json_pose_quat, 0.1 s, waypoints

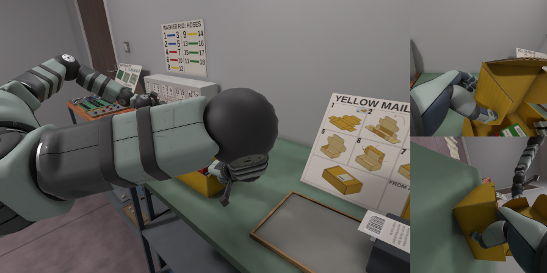R 521 -118 879, 41 23 -88, -10 97 21, 3, tips 11 32 103, 17 47 105, 4 48 105, -11 50 102. L 586 104 1013, 8 -88 -47, -100 -5 -6, 65, tips 12 1 104, 18 -78 105, 3 -77 105, -10 -77 102. Base. Camera 110 -563 1317, 57 71 -41, 76 -65 -6
{"right": {"position": [0.521, -0.118, 0.879], "rotation": [0.216, -0.024, 0.969, 0.115], "gripper": 0.003, "thumb": [0.011, 0.032, 0.103], "index": [0.017, 0.047, 0.105], "middle": [0.004, 0.048, 0.105], "ring": [-0.011, 0.050, 0.102]}, "left": {"position": [0.586, 0.104, 1.013], "rotation": [0.334, 0.611, -0.603, 0.391], "gripper": 0.065, "thumb": [0.012, 0.001, 0.104], "index": [0.018, -0.078, 0.105], "middle": [0.003, -0.077, 0.105], "ring": [-0.010, -0.077, 0.102]}, "base": [0.000, 0.000, 0.000]}

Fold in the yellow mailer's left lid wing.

{"right": {"position": [0.521, -0.120, 0.859], "rotation": [0.207, -0.021, 0.972, 0.109], "gripper": 0.000, "thumb": [0.019, 0.070, 0.077], "index": [0.016, 0.022, 0.090], "middle": [0.004, 0.035, 0.098], "ring": [-0.010, 0.042, 0.099]}, "left": {"position": [0.590, 0.093, 1.012], "rotation": [0.334, 0.612, -0.602, 0.390], "gripper": 0.053, "thumb": [0.013, -0.007, 0.104], "index": [0.018, -0.073, 0.105], "middle": [0.003, -0.071, 0.105], "ring": [-0.010, -0.071, 0.102]}}
